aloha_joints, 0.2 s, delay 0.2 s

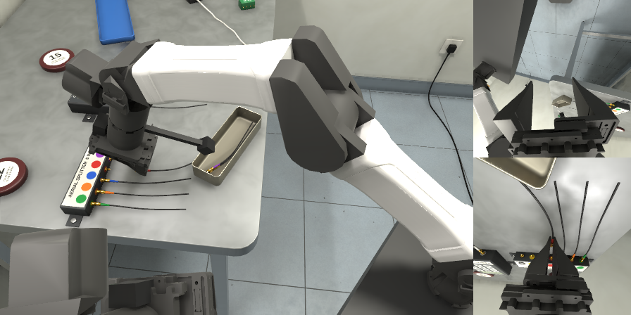R joints 17 58 49 53 86 -15, 574 -143 18, 30 16 -94, -53 85 -2, 5. L joints 41 6 110 42 66 -2, 272 23 119, -1 -54 -84, 74 56 -37, 75. Camera 201 34 559, 39 -46 -80, -76 -65 1
[0.719, 0.112, 1.912, 0.730, 1.147, -0.039, 1.00, 0.296, 1.018, 0.856, 0.929, 1.502, -0.260, 0.07]

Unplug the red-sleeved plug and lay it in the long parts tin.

[0.719, 0.112, 1.912, 0.730, 1.147, -0.039, 1.00, 0.311, 1.006, 0.816, 0.888, 1.503, -0.260, 0.00]
